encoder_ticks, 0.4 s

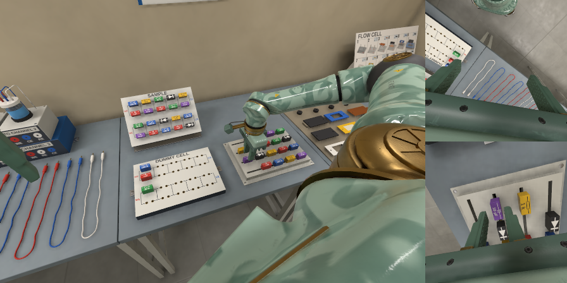R joints 89 86 -116 110 -122 73 -58, 321 -461 71, -1 0 -100, 90 -43 -1, 28. L joints 139 25 -107 111 161 -98 106, 340 76 414, 0 0 -100, 0 100 0, 110. Torso joints 439. Base. Head -44 46. Camera 94 -56 597, 50 -48 -72, -69 -72 0
3058,3025,723,3300,665,2874,1392,28,3634,2338,831,3311,3875,932,3255,110,439,0,0,2048,1550,2571

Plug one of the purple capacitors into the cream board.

3056,3027,723,3298,664,2872,1389,28,3634,2337,831,3311,3875,932,3255,110,439,0,0,2048,1551,2571
